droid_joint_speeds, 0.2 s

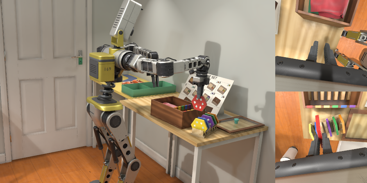R joints 55 96 -50 104 94 -95 -96, 329 -494 218, -1 -1 -100, 96 27 -2, 9. L joints 92 20 -93 114 90 -73 7, 338 -38 182, 0 -26 -97, -100 -6 1, 18. Torso joints 433. Base. Camera -922 -1793 686, 52 82 -25, 85 -53 4

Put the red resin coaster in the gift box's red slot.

[-0.04, 0.01, 0.06, 0.91, 0.12, -0.05, 1.35, 1.00, 0.00, 0.00, 0.00, -0.01, 0.00, 0.00, -0.01, 0.84, 0.000, 0.000, 0.000, 0.00]
